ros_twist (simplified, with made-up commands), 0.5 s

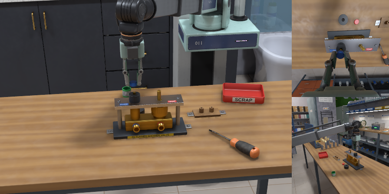R 830 -409 186, 0 0 -100, 0 100 0, 23. Base. Camera 2130 -461 798, -89 6 -46, 8 100 -2

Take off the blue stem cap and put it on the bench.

twist: {linear: {x: -0.112, y: -0.081, z: -0.052}, angular: {x: 0.00, y: 0.00, z: 0.00}}
gripper: {position: 0.013}
cmd_vel: {linear: {x: 0.000, y: 0.000}, angular: {z: 0.000}}
